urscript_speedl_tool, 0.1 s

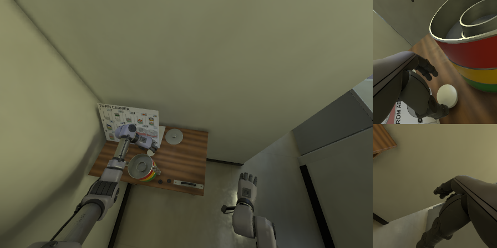R 303 730 73, 45 88 17, 18 -27 95, 96, tips 15 -12 123, 26 105 124, 5 106 125, -16 106 122, -40 102 103. L -259 821 311, 1 100 -1, -99 1 15, 64, tips 15 -7 124, 24 -86 126, 5 -86 125, -11 -40 66, -27 -37 59. Base. Head 12 58. Camera 886, 0 84 54, 100 0 0

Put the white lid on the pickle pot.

speedl(in_tool([0.000, 0.000, 0.000, 0.00, 0.00, 0.00]), a=5) # right
rq_move(0) # right
set_thumb([0.000, 0.000, 0.000]) # right
set_index([0.000, 0.000, 0.000]) # right
set_middle([0.000, 0.000, 0.000]) # right
set_ring([0.000, 0.000, 0.000]) # right
set_little([0.000, 0.000, 0.000]) # right
speedl(in_tool([0.000, 0.000, 0.000, 0.00, 0.00, 0.00]), a=5) # left
rq_move(85) # left
set_thumb([0.000, 0.000, 0.000]) # left
set_index([0.000, 0.000, 0.000]) # left
set_middle([0.000, 0.000, 0.000]) # left
set_ring([0.000, 0.000, 0.000]) # left
set_little([0.000, 0.000, 0.000]) # left
set_base([0.000, 0.000, 0.00])
set_head([0.00, 0.00])
